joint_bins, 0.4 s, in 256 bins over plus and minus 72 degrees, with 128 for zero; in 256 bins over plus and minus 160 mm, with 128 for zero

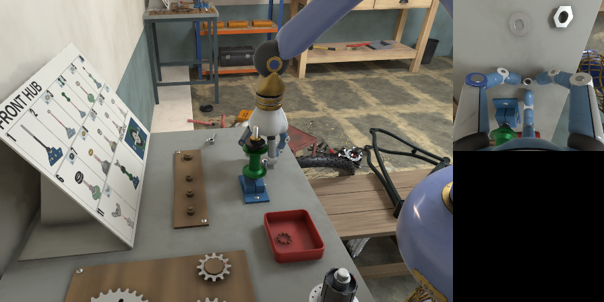R joints 95 47 49 110 -49 47 -153, 291 -369 6, -1 0 -100, -70 71 1, 28, tips 0 -22 132, 19 11 133, -19 11 132. Torso joints 489. Base. Camera 619 215 451, -31 -79 -53, -93 37 -1

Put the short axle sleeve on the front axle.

128 128 128 128 128 128 128 33 128 131 128 125 126 128 131 126 128 128 128 128 128
